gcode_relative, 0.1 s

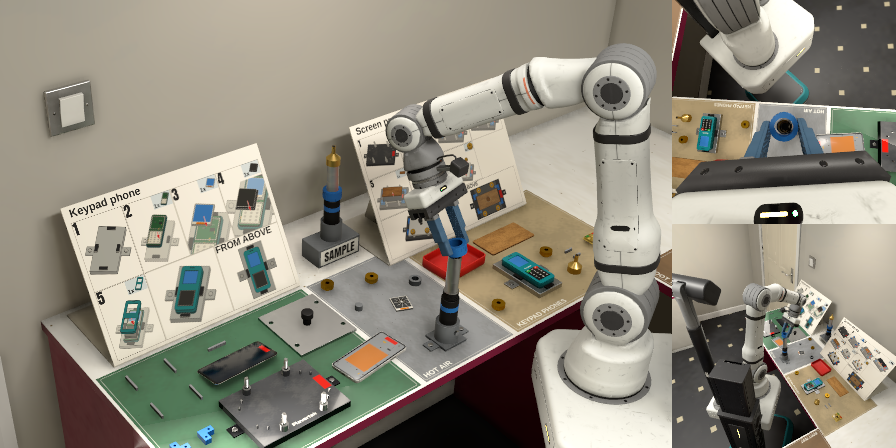R 340 -109 218, -40 27 -88, 65 76 -6, 38. Base. Camera 535 1407 1223, 1 -84 -54, -100 -3 3

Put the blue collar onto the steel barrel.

G91 G1 X-0.1 Y0.0 Z-4.9 A0.0 B0.0 C0.0 S0.0
